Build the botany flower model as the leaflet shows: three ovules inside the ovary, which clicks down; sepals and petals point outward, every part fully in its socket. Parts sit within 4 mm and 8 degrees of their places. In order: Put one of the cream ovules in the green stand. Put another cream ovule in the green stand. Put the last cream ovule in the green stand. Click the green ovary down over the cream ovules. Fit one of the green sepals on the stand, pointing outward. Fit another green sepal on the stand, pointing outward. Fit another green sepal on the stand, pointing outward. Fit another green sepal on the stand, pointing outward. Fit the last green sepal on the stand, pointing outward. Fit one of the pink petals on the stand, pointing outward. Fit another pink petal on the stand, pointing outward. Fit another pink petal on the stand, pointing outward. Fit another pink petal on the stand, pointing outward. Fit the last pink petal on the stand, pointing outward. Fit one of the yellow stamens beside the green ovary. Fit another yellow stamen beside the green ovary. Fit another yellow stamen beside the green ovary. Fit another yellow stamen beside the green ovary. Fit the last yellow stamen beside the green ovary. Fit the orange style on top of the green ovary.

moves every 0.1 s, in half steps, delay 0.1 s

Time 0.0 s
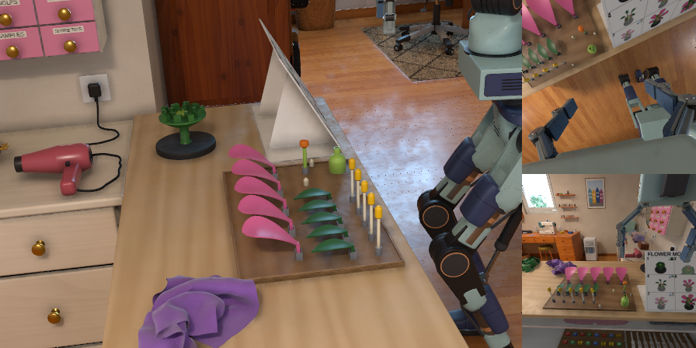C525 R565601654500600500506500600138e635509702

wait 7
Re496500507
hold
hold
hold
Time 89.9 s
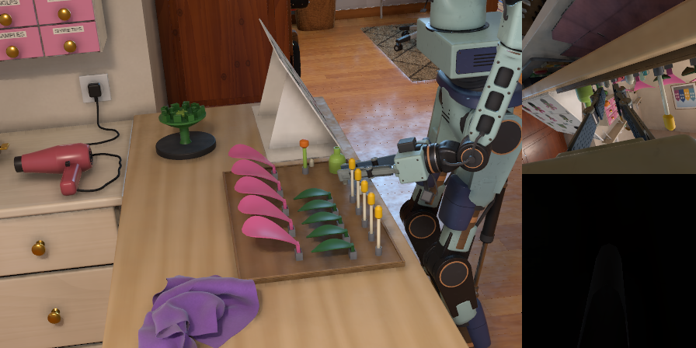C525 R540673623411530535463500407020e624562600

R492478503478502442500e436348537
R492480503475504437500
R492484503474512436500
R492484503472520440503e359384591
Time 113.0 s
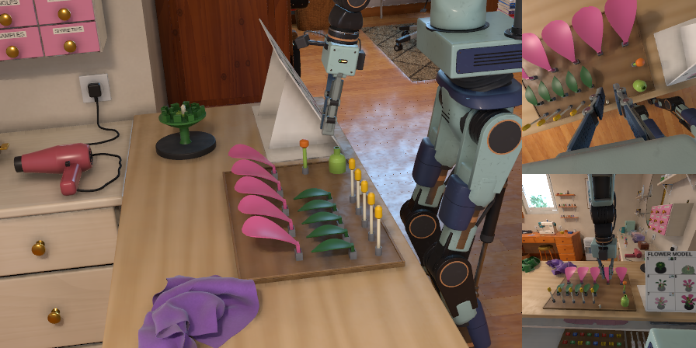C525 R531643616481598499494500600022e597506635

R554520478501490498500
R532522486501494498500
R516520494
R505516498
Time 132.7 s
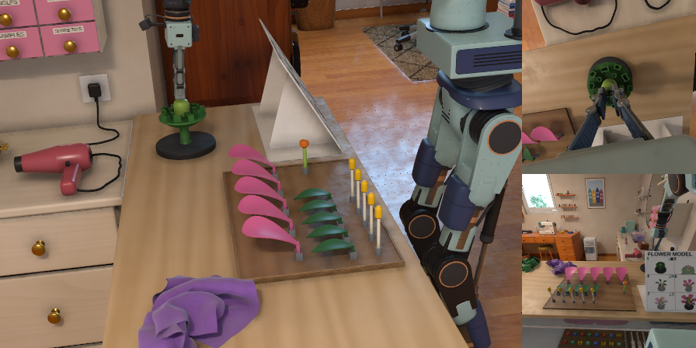C525 R440645695492600498482500598014e529549679

R500518500
R500522500
R500526500
R500532500
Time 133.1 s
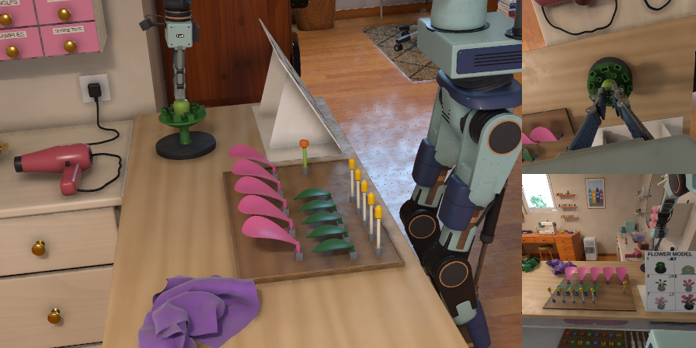C525 R440645695491600498481500598014e529550679

R500534500
hold
R496506500500500500500
R498506499501500498500
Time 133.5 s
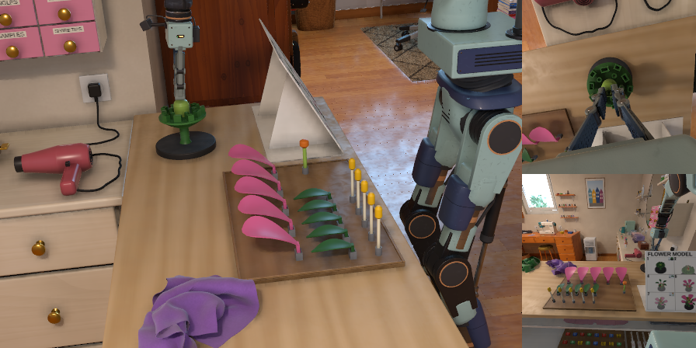C525 R440645695491600498481500598014e529550679

hold
hold
hold
hold
R500500500
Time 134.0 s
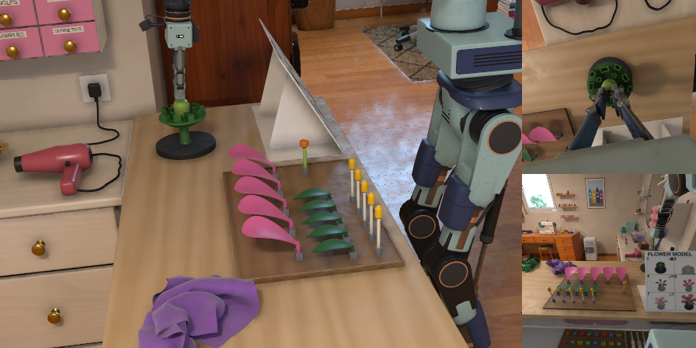C525 R440645695491600499481500598014e529550679

R500494500
hold
hold
R500500500
hold
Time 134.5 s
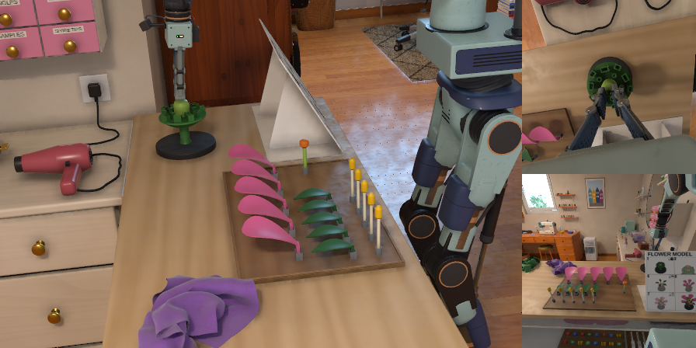C525 R440645695491600499481500598014e529549679

hold
hold
R500500500500500500510
hold
hold
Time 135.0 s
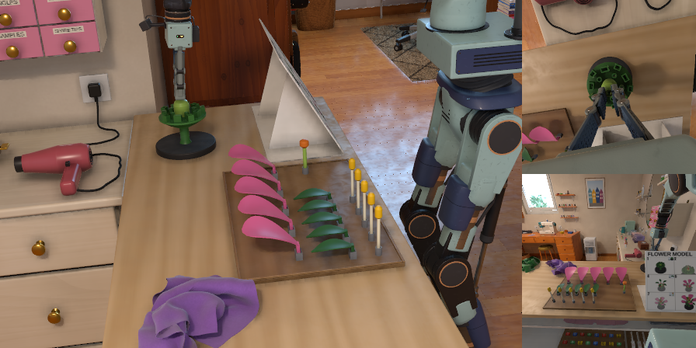C525 R440645695491600499481500598015e529549679

hold
R502490501
R500468500
R505452485
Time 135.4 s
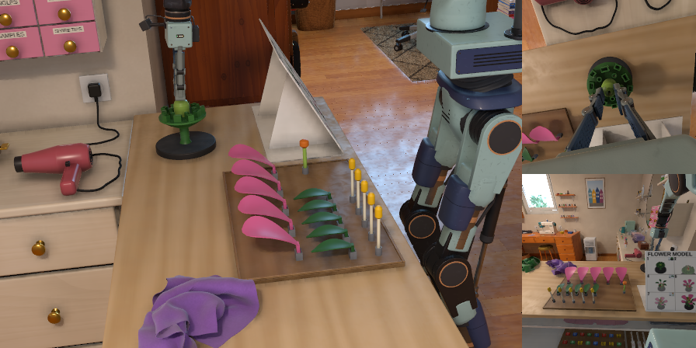C525 R441644695491600499481500598024e529549679

R516458450501502498500
R527476418
R538502399500502500500
R549522395
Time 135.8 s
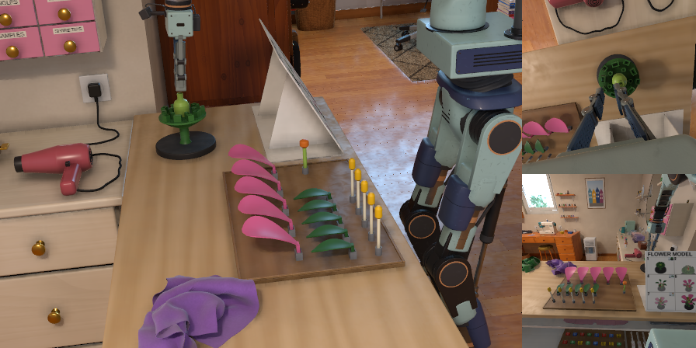C525 R443636685492600499482500598024e533541673

R559530395500504500500
R563530401e540474430
R571528404501502498500e543476432
R577528405499502497500e546476440
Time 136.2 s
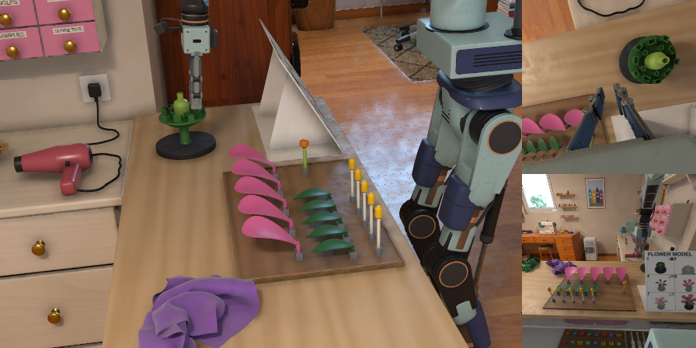C525 R457642661491600499484499599024e544533654

R582526409498504499500
R584524415
R587524416501502498500
R588524419501502498500
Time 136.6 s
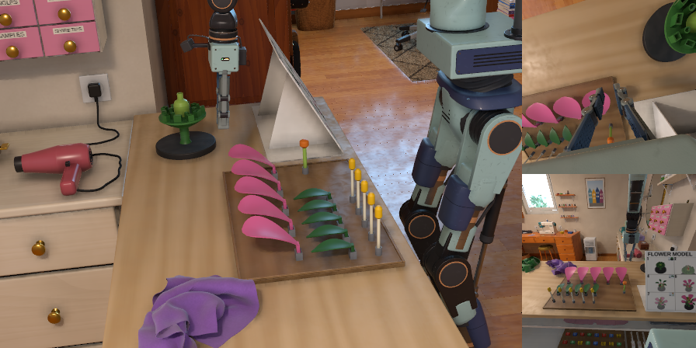C525 R473647643491600499486500599024e552528646

R592524420
R596522422501502498500
R597522425e561488455
R598522427498502499500e561492457
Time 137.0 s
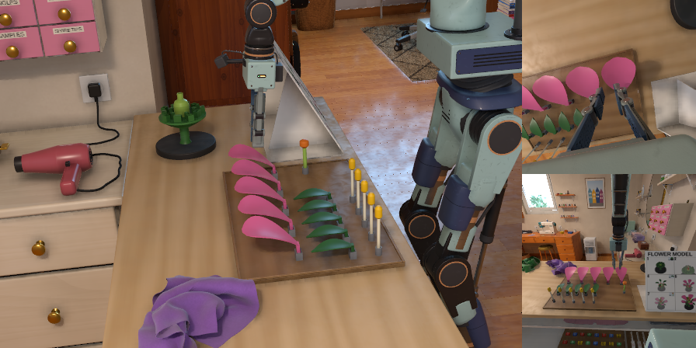C525 R492652626491600499488499599024e564524636

R601522431498502499500e561492461
R599522434
R590522439
R580524448501502498500
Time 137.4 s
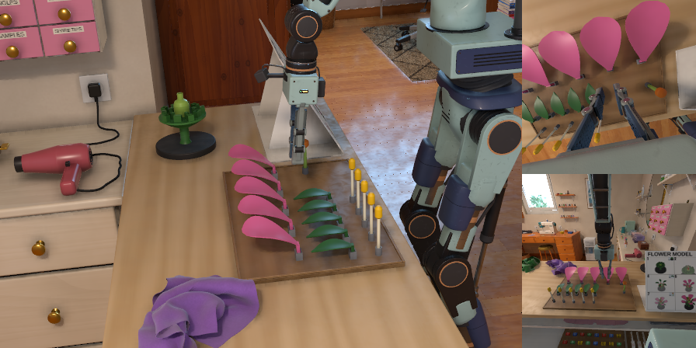C525 R513657611491600499489500599024e577522627

R566526459
R551526468
R533526480
R517522490
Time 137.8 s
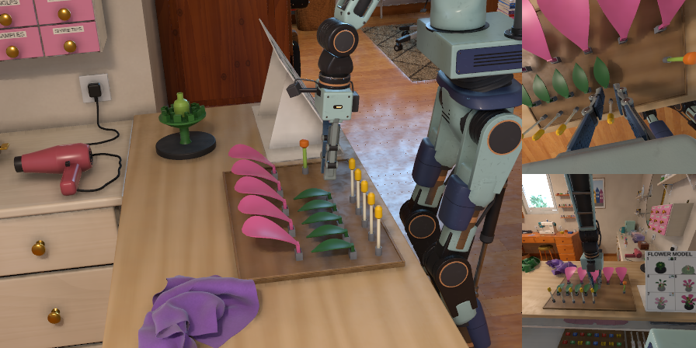C525 R528662601491600500490499599024e586524622

R506516496
R501508498
R500504500
R500502500
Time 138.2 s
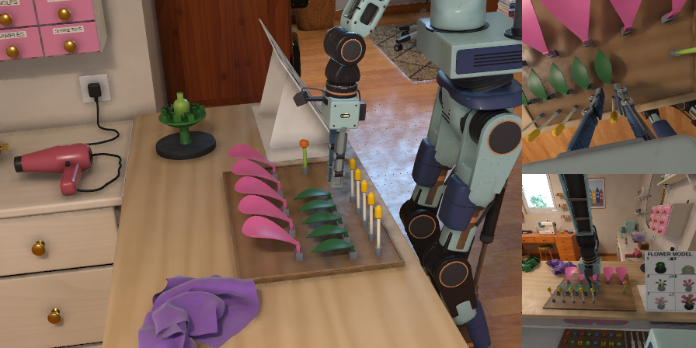C525 R530666600491600500490499599024e586526620

hold
hold
R500518500
R499532502
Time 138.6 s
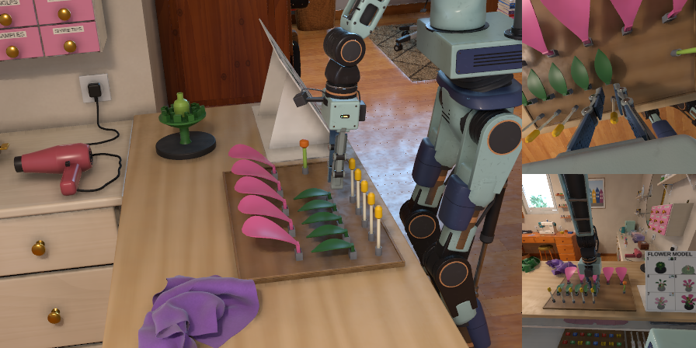C525 R530667600491600499490500599024e585526620

R499534502
R498526499
R500516500
R501506498
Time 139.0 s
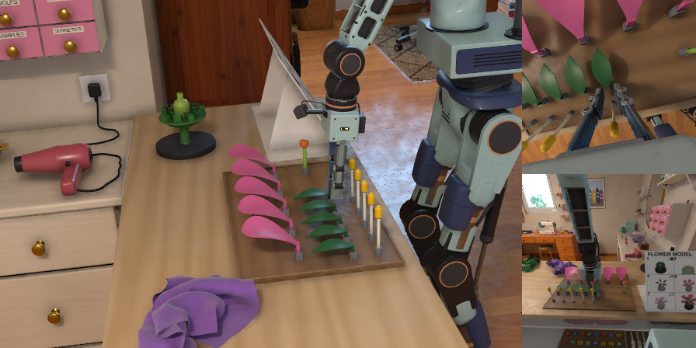C525 R530673600492600500490499599024e582530618

hold
R500500500500500500476
hold
hold
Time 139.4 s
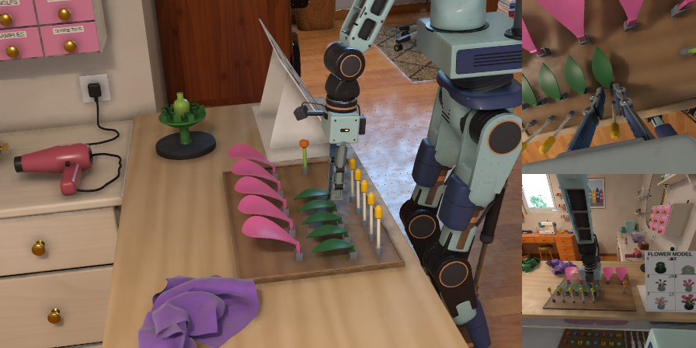C525 R530674600492600500490500599016e582531618

hold
hold
hold
hold
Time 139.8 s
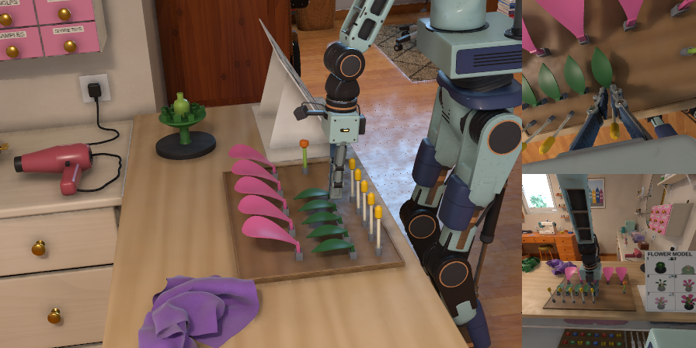C525 R530674600492600500490500599008e582531618

hold
R500478500
R497456503
R475438513500502500500
R446432524500504500500
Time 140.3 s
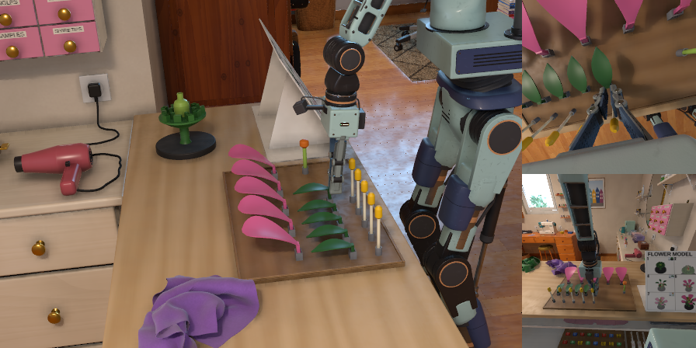C525 R530669600491600499490500599008e584528620

R417442540500508500500e475482526
R403458551499510502500e462498522
R398472558499512502500e450506524
R396476563501514503500
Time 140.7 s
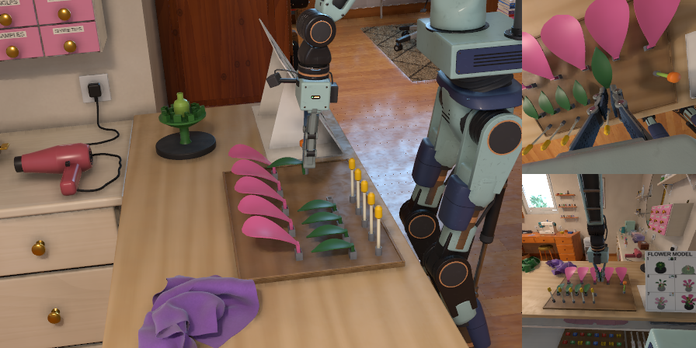C525 R511656610491600500496500600008e576524627

R401478566501514503500
R404476569500514504500
R406476574498516504500
R406478579499518502500
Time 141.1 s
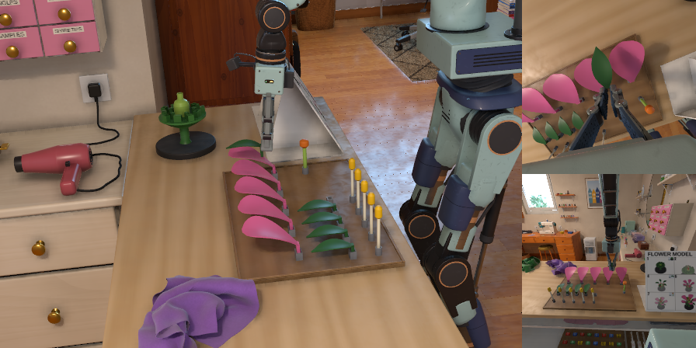C525 R493652622490599501505500600008e567526631

R410478580501518503500
R413478582500516504500
R416478585500516504500
R417478590500516504500e448528538
